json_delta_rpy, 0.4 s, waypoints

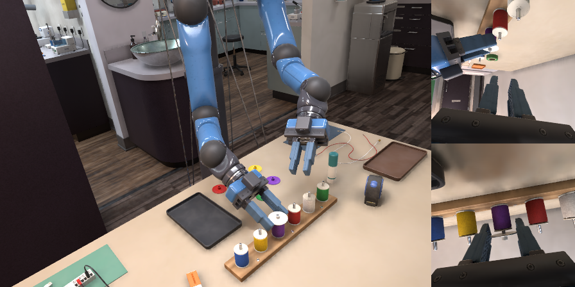R 559 -484 59, 88 -8 -46, 9 100 0, 44. L 579 -407 164, 26 -81 -53, 96 23 13, 21. Camera 880 -962 582, -63 62 -48, 74 67 -11

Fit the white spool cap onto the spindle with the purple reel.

{"right": {"position": {"x": -0.8, "y": -0.2, "z": -11.4}, "rotation": {"roll": -0.1, "pitch": 0.3, "yaw": 0.0}, "grip": 0.32}, "left": {"position": {"x": 0.2, "y": -0.5, "z": -0.2}}}
